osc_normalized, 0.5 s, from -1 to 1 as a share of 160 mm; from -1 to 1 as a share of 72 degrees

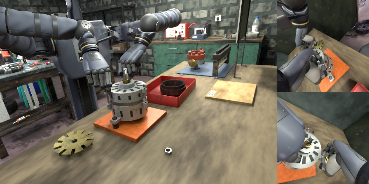R 497 -110 141, 0 1 -100, 98 -21 0, 0, tips 16 36 106, 19 57 108, 6 44 63, -10 42 56, -22 41 51. L 465 15 142, -1 0 -100, -3 100 0, 0, tips 19 -37 106, 18 -57 108, 7 -45 63, -10 -43 56, -22 -42 51. Camera 1002 -344 345, -75 55 -37, 62 78 -9

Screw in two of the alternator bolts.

[-0.005, 0.002, 0.000, 0.002, -0.004, -0.032, 1.00, 0.009, 0.002, 0.003, 0.004, -0.007, -0.008, 0.000, 0.006, -0.006, 0.000, 0.000, 0.000, 0.000, 0.000, 0.000, 0.001, -0.004, 0.000, 0.000, -0.002, -0.036, 1.00, 0.000, 0.000, 0.000, 0.000, 0.000, 0.000, 0.000, 0.000, 0.000, 0.000, 0.000, 0.000, 0.000, 0.000, 0.000]
